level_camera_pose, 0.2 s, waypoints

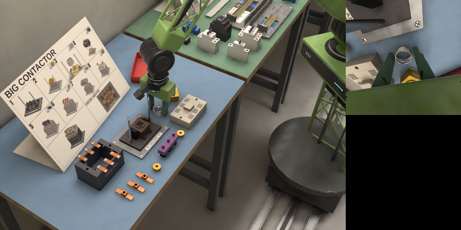R -43 1020 1020, 0 100 0, -85 0 53, 46. Base. Camera 1024, 1 71 70, 100 -1 0
R489755505500600500415500553046 B500500500

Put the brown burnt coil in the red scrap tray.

R489751505500600500416500554046
